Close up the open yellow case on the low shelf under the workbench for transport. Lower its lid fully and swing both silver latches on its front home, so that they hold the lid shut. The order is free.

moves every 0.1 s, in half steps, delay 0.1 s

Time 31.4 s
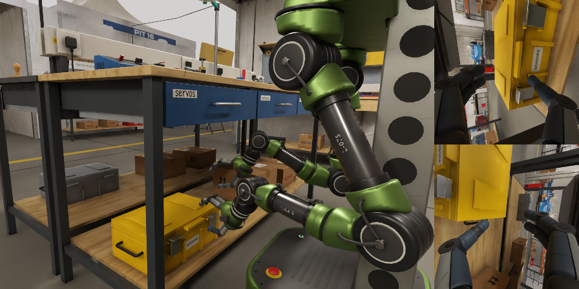C510 R501580508413546517455411509060t500461645i512538647m488538647e619574485 L494599456434534566525594476072t500545646i512456647m488456647e579559355

hold
hold
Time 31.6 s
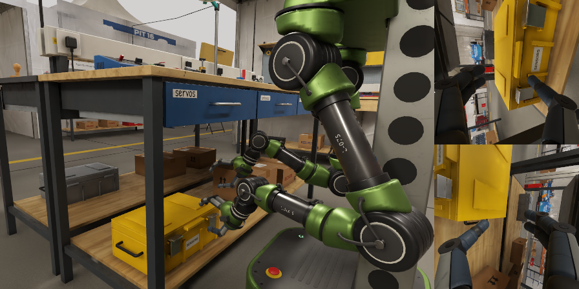C510 R501580508413546517455411509060t500461645i512538647m488538647e619574485 L494599456434534566525594476072t500545646i512456647m488456647e579559355

hold
hold
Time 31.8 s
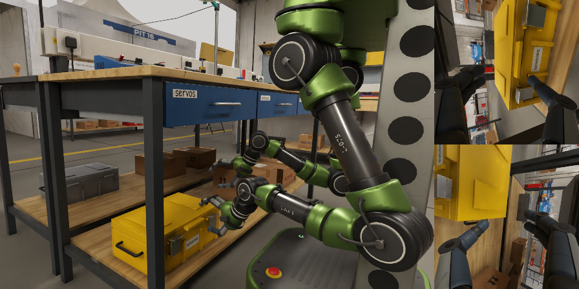C510 R501580508413546517455411509060t500461645i512538647m488538647e619574485 L494599456434534566525594476072t500545646i512456647m488456647e579559355

done
